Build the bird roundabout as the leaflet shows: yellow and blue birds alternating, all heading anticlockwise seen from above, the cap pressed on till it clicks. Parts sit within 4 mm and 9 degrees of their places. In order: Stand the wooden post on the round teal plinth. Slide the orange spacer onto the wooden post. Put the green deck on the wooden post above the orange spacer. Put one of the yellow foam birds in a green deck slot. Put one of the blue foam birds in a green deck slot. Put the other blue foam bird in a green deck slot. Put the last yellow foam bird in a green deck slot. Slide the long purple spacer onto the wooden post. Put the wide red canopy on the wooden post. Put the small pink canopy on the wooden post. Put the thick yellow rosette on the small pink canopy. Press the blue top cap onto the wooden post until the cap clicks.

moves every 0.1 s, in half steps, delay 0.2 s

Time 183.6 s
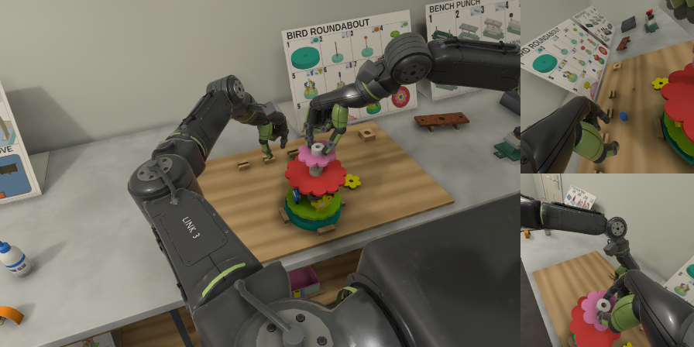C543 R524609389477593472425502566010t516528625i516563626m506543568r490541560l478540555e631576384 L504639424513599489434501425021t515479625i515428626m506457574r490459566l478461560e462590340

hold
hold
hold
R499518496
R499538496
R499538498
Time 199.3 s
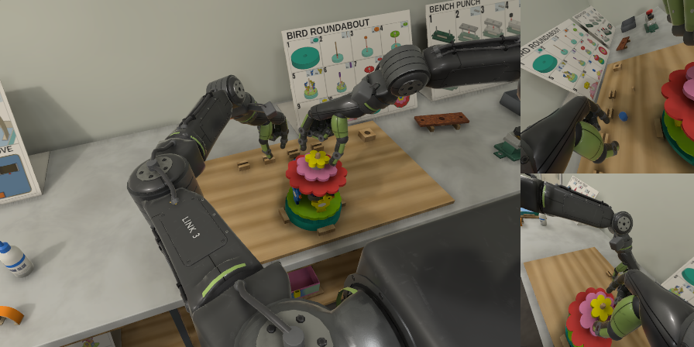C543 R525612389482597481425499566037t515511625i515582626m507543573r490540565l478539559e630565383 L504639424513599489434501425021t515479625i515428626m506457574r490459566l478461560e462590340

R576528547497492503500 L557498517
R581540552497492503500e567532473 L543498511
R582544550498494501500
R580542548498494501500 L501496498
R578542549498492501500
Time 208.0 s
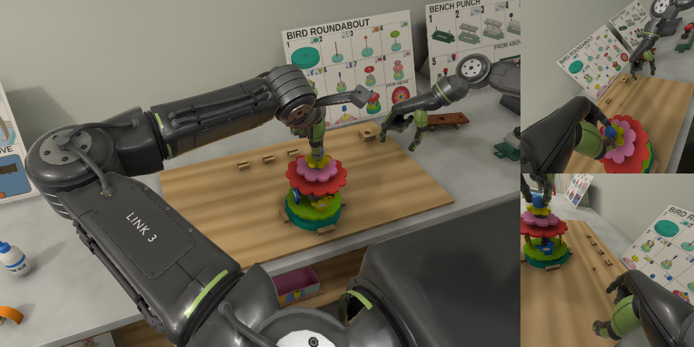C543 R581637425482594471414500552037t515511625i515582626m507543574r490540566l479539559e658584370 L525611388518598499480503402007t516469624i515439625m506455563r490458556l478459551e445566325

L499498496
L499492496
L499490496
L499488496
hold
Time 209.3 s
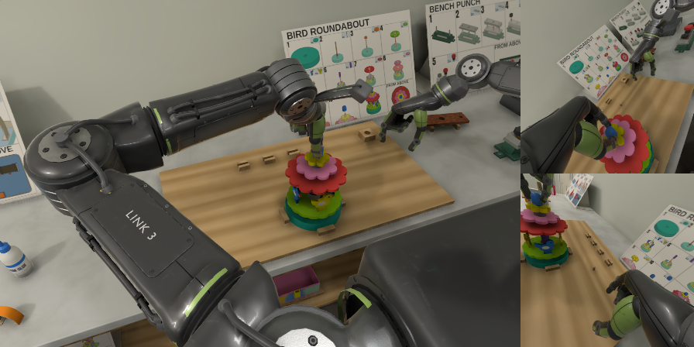C543 R581637425482594471414500552037t515511625i515582626m507543574r490540566l479539559e658584369 L524610388518598498480502402007t515470624i515439625m506455563r490458556l478459551e445565325

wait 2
Lt501485495i503515495l500499500
Lt500495499i501505499l500499500
Lt500501500i500499500l500501500
Lt500503500i499497500l500501500
Lt500505500i499495500
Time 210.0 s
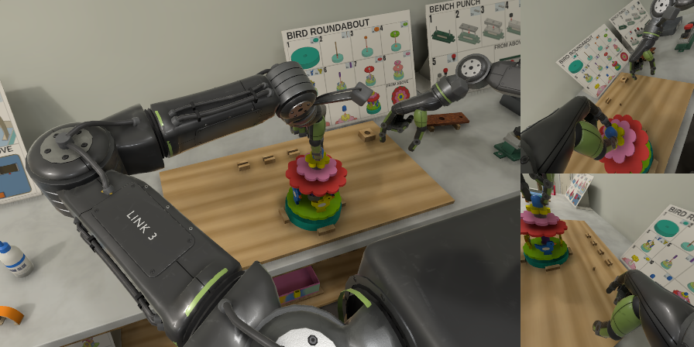C543 R581637425482594471414500552037t515511625i515582626m507543574r490540566l479539559e658584369 L524611388518598498480502402008t515470624i516438626m506455563r489458556l478458551e445566325

Lt500505500i499494500m500501505r500500503l501500502
Lt500502500i500496500m500501504r500501504l501501505
Lm500501508r500502507
L497494497l500500502
L493474498m500499504r500499503l500500502
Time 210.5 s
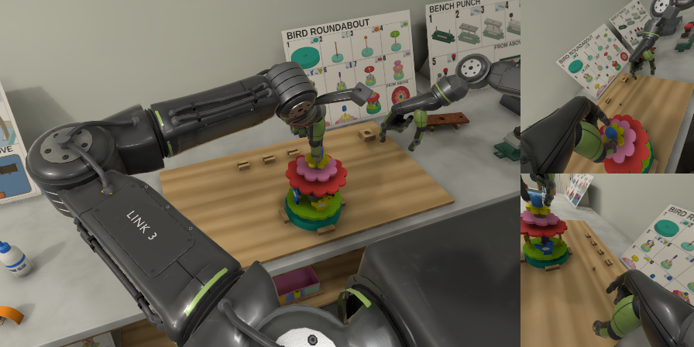C543 R581637425482594471414500552037t515511625i515582626m507543574r490540566l479539559e658584369 L524611388518598498480502402017t515476624i515431626m506456566r490458559l478460554e445566325

L487458497m500500502r500500502
L463472496499502498500m500500502r500500502
L436500495499504496500m500500502l501500501
L415526495498506494500l501500501
L404542491498506492500m500500501e453538434
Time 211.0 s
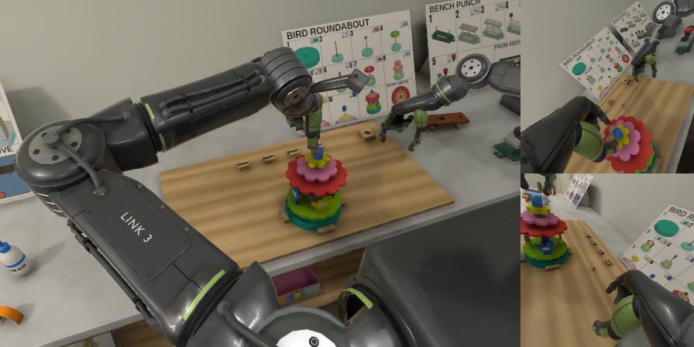C543 R581637425482594471414500552037t515511625i515582626m507543574r490540566l479539559e658584369 L521605388518598498479502402017t515475624i515431626m506457572r490459565l478460558e443564322

L400548491498506492500l500501501e458536433
L402548492498508492500e466536437
L402550492496508495500
L402550492498508494500
L402548492498508494500
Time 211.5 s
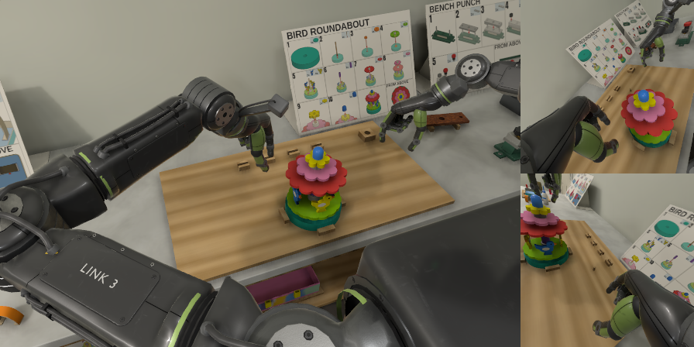C543 R581637425482594471414500552037t515511625i515582626m507543574r490540566l479539559e658584369 L496616386524597495474501404016t515475624i515431626m507457574r490459566l478461559e431574305

L402548492498508494500
L402548492498508494500
L406546491498506494500
L423538492498506494500e499518490
L445528495e501506502
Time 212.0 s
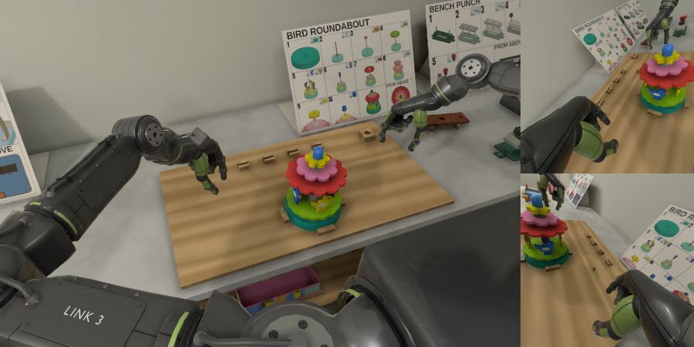C543 R581637425482594471415500552037t515511625i515582626m507543574r490540566l479539559e658584369 L469630384529595491467501406016t515475624i515431626m507457574r490459566l478461559e427583294

L472514497500502500500e501504504
hold
L501498498
hold
L499498498500500500500
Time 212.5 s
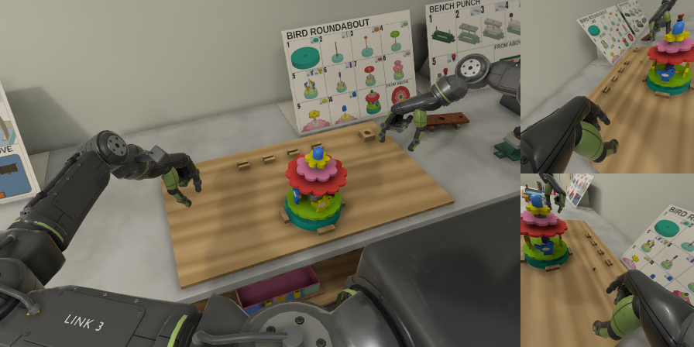C543 R580637425482594471414500552037t515511625i515582626m507543574r490540566l479539559e658584369 L456637383532594489464501407016t515475624i515431626m507457574r490459566l478461559e427586292

hold
hold
hold
hold
hold
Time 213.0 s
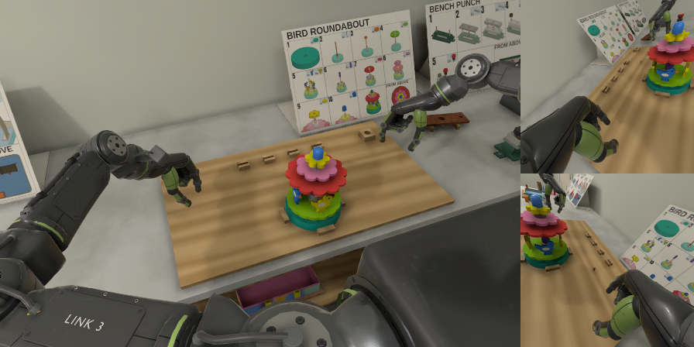C543 R581637425482594471414500552037t515511625i515582626m507543574r490540566l479539559e658584369 L456637383532594489464501407016t515475624i515431626m507457574r490459566l478461559e427586293

hold
hold
hold
hold
hold
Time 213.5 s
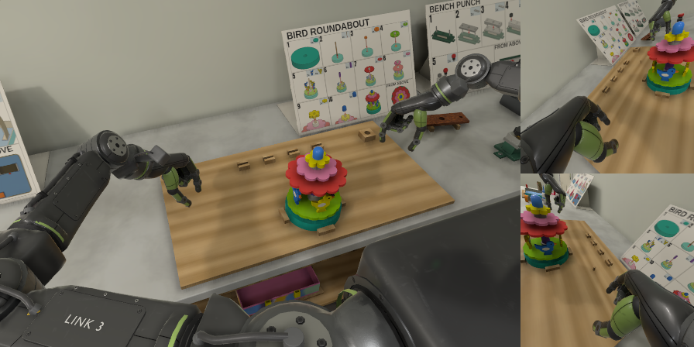C543 R581637425482594471414500552037t515511625i515582626m507543574r490540566l479539559e658584369 L456637383532594489464501407016t515475624i515431626m507457574r490459566l478461559e427586293

done
